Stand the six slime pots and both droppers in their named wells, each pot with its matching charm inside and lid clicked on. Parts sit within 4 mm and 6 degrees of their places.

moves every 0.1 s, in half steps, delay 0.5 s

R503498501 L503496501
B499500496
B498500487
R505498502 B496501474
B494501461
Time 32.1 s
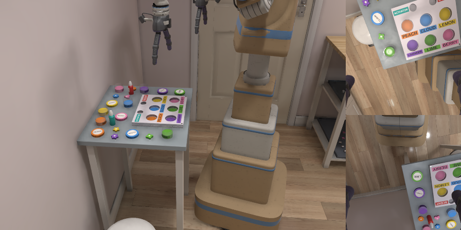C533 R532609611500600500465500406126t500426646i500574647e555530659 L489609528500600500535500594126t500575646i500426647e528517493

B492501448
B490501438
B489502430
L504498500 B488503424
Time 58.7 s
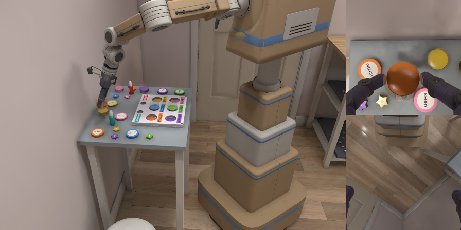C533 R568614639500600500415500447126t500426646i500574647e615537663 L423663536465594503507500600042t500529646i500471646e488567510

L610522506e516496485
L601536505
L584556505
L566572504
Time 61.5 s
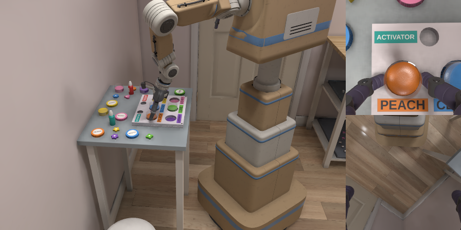C533 R568614639500600500415500447126t500426646i500574647e615537663 L474684539466594503508500600042t500529646i500471646e490569506

Lt500507500i500493500
L502492499t500506500i500495500
L502472499
L494452502t500501500
L461450511499496503500e514490481
L427460523500492504500
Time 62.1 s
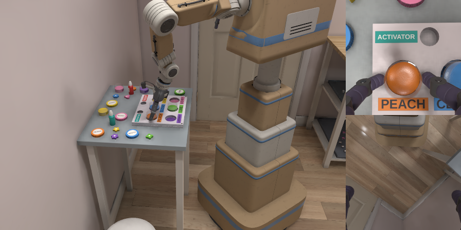C533 R568614639500600500415500447126t500426646i500574647e615537663 L474684539466594503507500600049t500533646i500467647e491569506

L404476530500490504500
L400486531500490504500
L399492532500492506500
L400494531500492506500
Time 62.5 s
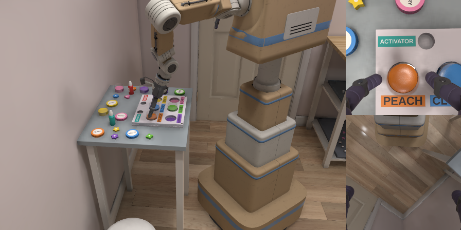C533 R568614639500600500415500447126t500426646i500574647e615537663 L473678539466594503507500600058t500538646i500463647e493566503

L400496531500492506500
L399498532500490504500
L399504532500490504500
L404510530500492506500
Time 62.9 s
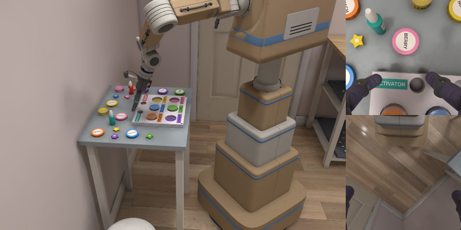C533 R568614639500600500415500447126t500426646i500574647e615537663 L453674545463593500501500600058t500538646i500463647e491568506

L426516521499494507500
L451520513
L479512506500498504500
L496502501
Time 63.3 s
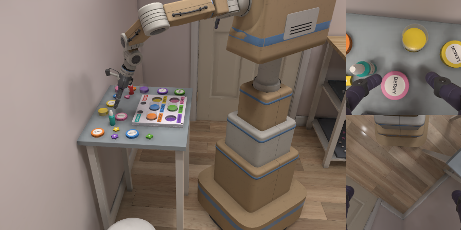C533 R568614639500600500415500447126t500426646i500574647e615537663 L431674551461592498494500600058t500538646i500463647e484573516

hold
hold
L502516499500500500500
L502534499
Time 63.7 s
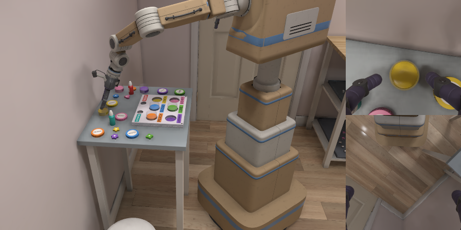C533 R568614639500600500415500447126t500426646i500574647e615537663 L417678555458591496490500600058t500538646i500463647e480579529

L504534499
L504520499
L504508499
hold
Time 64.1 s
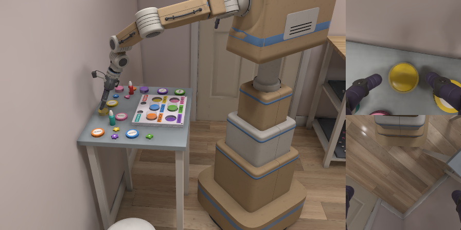C533 R568614639500600500415500447126t500426646i500574647e615537663 L416678555457590496490500600058t500538646i500463647e480580530

hold
hold
hold
L503498501t500495500i500505500
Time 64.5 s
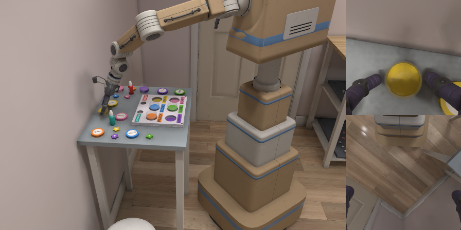C533 R568614639500600500415500447126t500426646i500574647e615537663 L416685555458591496490500600058t500538646i500463647e479584533

hold
Lt500495500i500505500
L504496499t500495500i500505500
Lt500495500i500506500
Lt500499500i500501500
Lt500496499i500507498
Lt500491498i500513497
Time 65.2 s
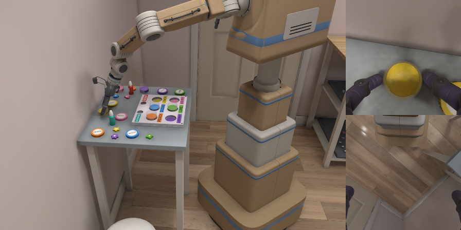C533 R568614639500600500415500447126t500426646i500574647e615537663 L416686556458591496490500600051t500534646i500466647e479584534

L504494499t500488497i500518495
L504478500i500517496
L512460502t500488497i500518496
L538450513
L567450523
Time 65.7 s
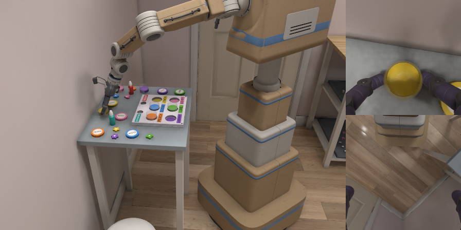C533 R568614639500600500415500447126t500426646i500574647e615537663 L416686555458591496490500600045t500531646i500469647e479584534

L587460530
L595472533
L596484535
L598490536
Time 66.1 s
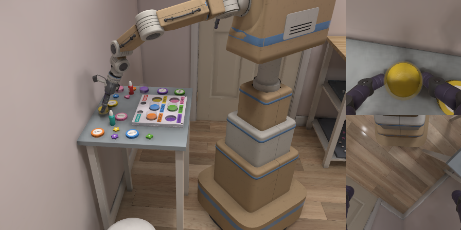C533 R568614639500600500415500447126t500426646i500574647e615537663 L417682556458590496490500600043t500530646i500471647e479582531

L600496535
L598498534
L598500534e489516548
L600502535e487520564
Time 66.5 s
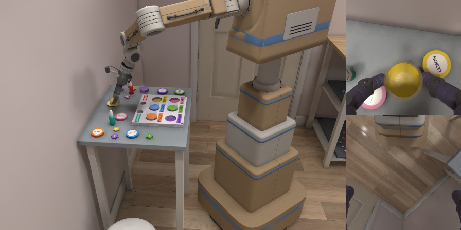C533 R568614639500600500415500447126t500426646i500574647e615537663 L433675561457590496490500600043t500530646i500471647e481577525

L598504536
L593508534
L577514525e497526583
L554518517e500516569
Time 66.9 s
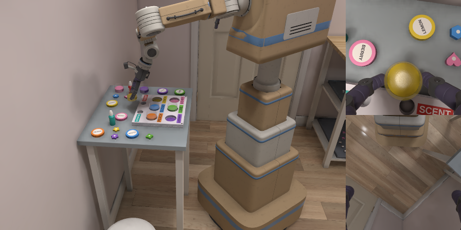C533 R568614639500600500415500447126t500426646i500574647e615537663 L452674569457590496490499600043t500530646i500471647e480578527

L527512509e500506539
hold
hold
hold
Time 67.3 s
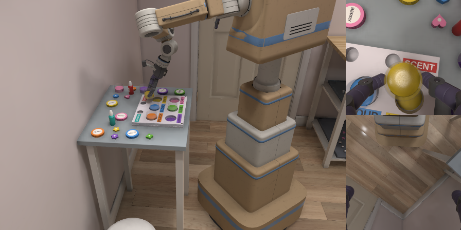C533 R568614639500600500415500447126t500426646i500574647e615537663 L472676576458590497491499600043t500530646i500471647e478584542

hold
L502500499
L501504497e499496503
L503506497499498498500e498492505
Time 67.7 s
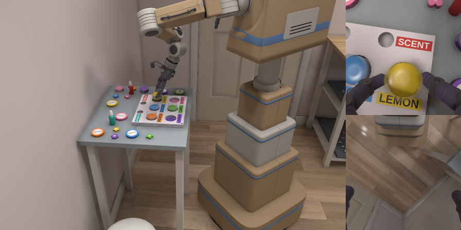C533 R568614639500600500415500447126t500426646i500574647e614537663 L479679579458590496490500600043t500530646i500471647e478586551

L504506499
L504506500500500500500
L504508499
L502506499
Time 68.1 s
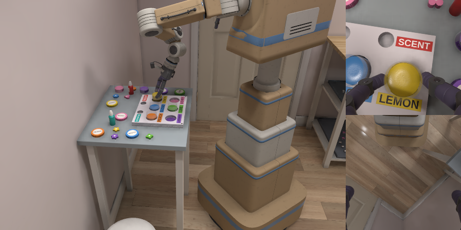C533 R568614639500600500415500447126t500426646i500574647e615537663 L478679579458591496490500600043t500530646i500471647e478586551

L504506499
L504506499
L504506500
hold
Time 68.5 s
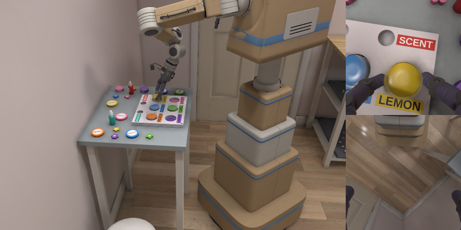C533 R568614639500600500415500447126t500426646i500574647e615537663 L478681578458591495489500599043t500530646i500471647e478585552

hold
L502496499
hold
hold
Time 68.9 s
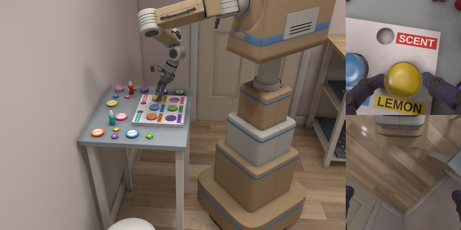C533 R568614639500600500415500447126t500426646i500574647e615537663 L478684578458591495490500599043t500530646i500471647e478587552

Lt500491498i500513497
L504494500t500497499i500505499
Lt500501500i500499500
Lt500503500i500497500
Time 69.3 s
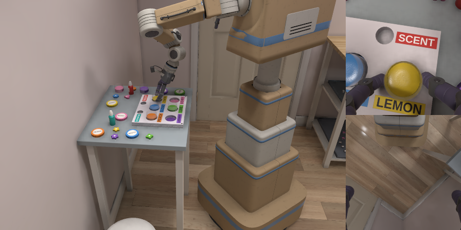C533 R568614639500600500415500447126t500426646i500574647e615537663 L478684578458591495490500599043t500530646i500471647e478587552

Lt500505500i500495500
L502492499t500507500i500493500
L502470499t500504500i500495500e494480502
L497446503e493460509
L470436521500500504500e491444516
L438442540499500509500
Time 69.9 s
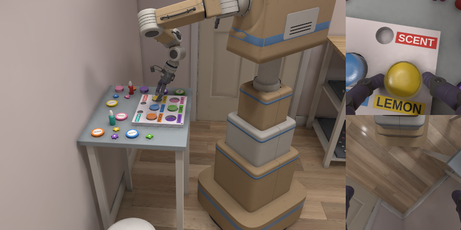C533 R568614639500600500415500447126t500426646i500574647e615537663 L478684578458591495490500599047t500532646i500469647e478587552

L416458555498498512500
L412476559497498510500
L407488563498500512500
L405492564500502511500
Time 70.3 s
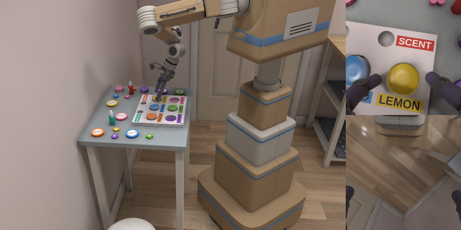C533 R568614639500600500415500447126t500426646i500574647e615537663 L478679579458591496490500599058t500538646i500463647e477583552

L407498563500502511500
L409504562500500511500
L408514561501500513500
L415524558501502513500
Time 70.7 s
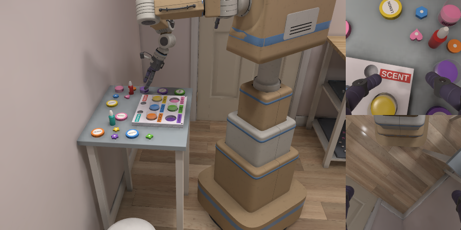C533 R568614639500600500415500447126t500426646i500574647e615537663 L462670589453588494489501599058t500538646i500463647e476576556

L439534542502502510500
L465538525501502508500
L487526510
hold
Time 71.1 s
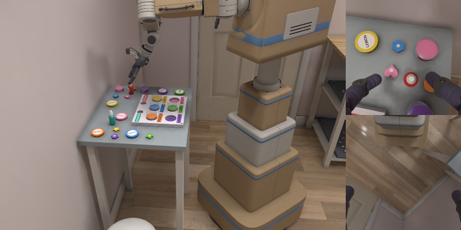C533 R568614639500600500415500447126t500426646i500574647e615537663 L442670602448585493489501599058t500538646i500463647e478577564

hold
hold
hold
hold
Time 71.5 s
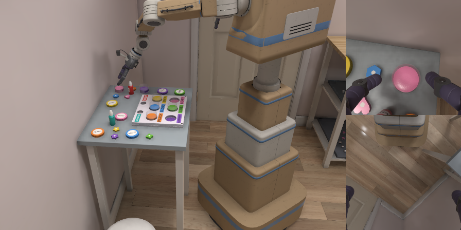C533 R568614639500600500415500447126t500426646i500574647e615537663 L428677611442582494489500599058t500538646i500463647e482584575

L505496496
hold
hold
hold
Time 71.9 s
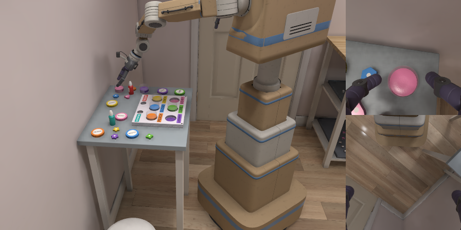C533 R568614639500600500415500447126t500426646i500574647e615537663 L427679611442581494490500599058t500538646i500463647e483585576

L504516499
L504532499
L504532499
L504522500
L504508499
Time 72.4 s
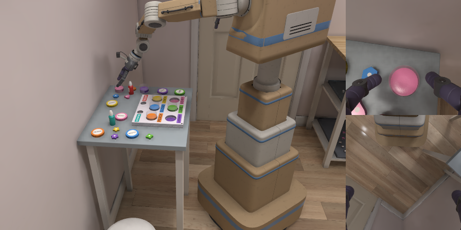C533 R568614639500600500415500447126t500426646i500574647e615537663 L427679611442581494490500599058t500538646i500463647e482585576

L504500499
hold
hold
hold
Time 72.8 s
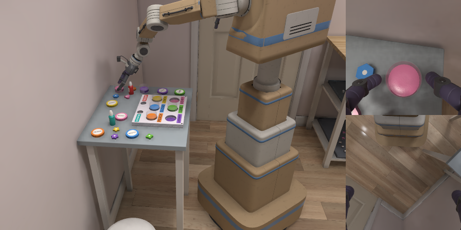C533 R568614639500600500415500447126t500426646i500574647e615537663 L427685611442581494490500599058t500538646i500463647e484589578

hold
L502494499
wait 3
Lt500495500i500505500
L504498499
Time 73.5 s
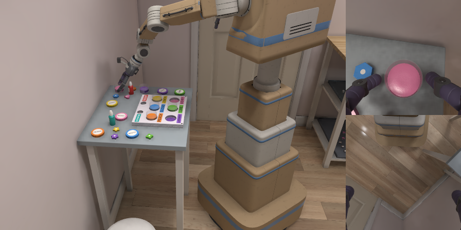C533 R568614639500600500415500447126t500426646i500574647e615537663 L427686611442581494490500599058t500538646i500463647e485590578

Lt500495500i500505500
Lt500495500i500506500
Lt500495500i500506500
Lt500498500i500502500
Lt500496499i500507498
Lt500492498i500513497
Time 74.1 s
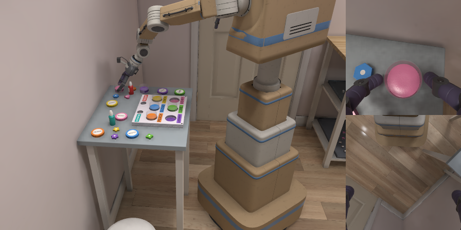C533 R568614639500600500415500447126t500426646i500574647e615537663 L427686611441581494490500599052t500534646i500466647e485590578

L504492499t500488497i500518495
L504474499500498500500
L506452498t500488497i500518495
L511422496500494500500
L522398489500490500500
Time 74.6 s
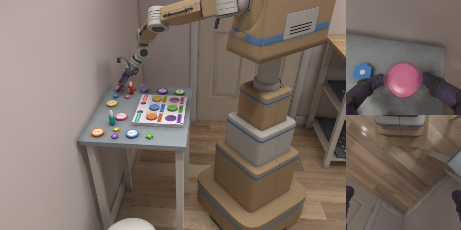C533 R568614639500600500415500447126t500426646i500574647e615537663 L427686611442581494490500600045t500531646i500469647e485591578

L544398480500488500500
L567416469498488501500
L589444458498488501500e494464490
L602472453498488501500e498468505
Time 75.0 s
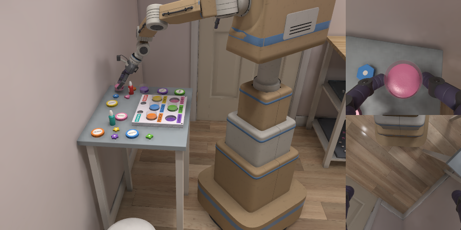C533 R568614639500600500415500447126t500426646i500574647e615537663 L427682611442581494489500599043t500530646i500471647e483587577

L605490450497488499500e505470524
L608496448497486499500e511466543
L610498447497486499500e523464562
Re499498498 L610500447497486499500e532468574
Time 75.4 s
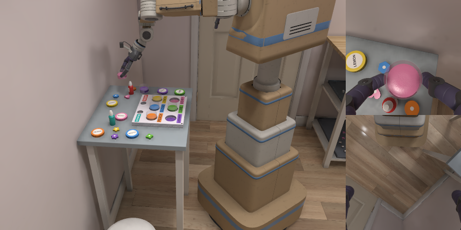C533 R568614639500600500415500447126t500426646i500574647e615537663 L436663607442581490482499598043t500530646i500471647e479576570

Re498500494 L611504445497486499500e542478584
L609508444497486499500e554490592
L604516448498488501500e569508602
Re498504501 L604528448497488499500e579532600
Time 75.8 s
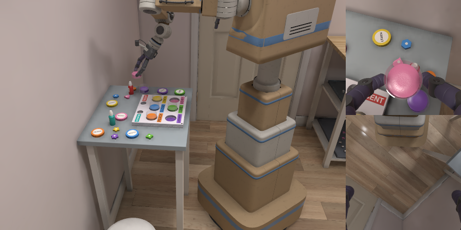C533 R568614639500600500415500447126t500426646i500574647e615537663 L456660598443581486475499597043t500530646i500471647e480569573

L596546455497486499500e572560577
L582564458497486499500
L554564474500490500500
L531558486500494500500
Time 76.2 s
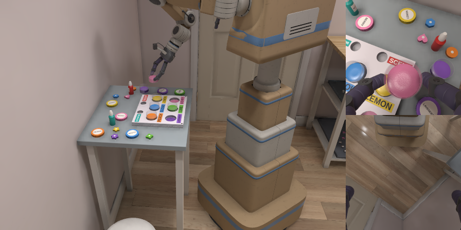C533 R568614639500600500415500447126t500426646i500574647e615537663 L478661588444581482467499594043t500530646i500471647e487564589

L513532495499496498500
hold
hold
hold
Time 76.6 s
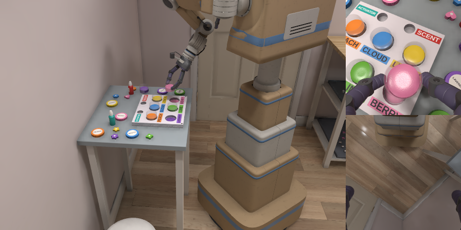C533 R568614639500600500415500447126t500426646i500574647e614537663 L497670579446581476459500591043t500530646i500471647e502576606

L502498499
R504498499 L501502497
L501506497
L502506499
